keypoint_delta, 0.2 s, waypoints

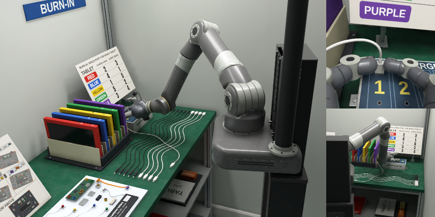R -263 751 1626, -85 31 43, 43 -5 90, 8, tips 0 -17 159, 30 95 176, 0 14 161, -30 124 157. Base. Camera 854, -2 41 91, 100 6 0

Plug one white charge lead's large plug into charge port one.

R501512501504501506498502492t500514491i500501500m500478486r500499500 B500500500
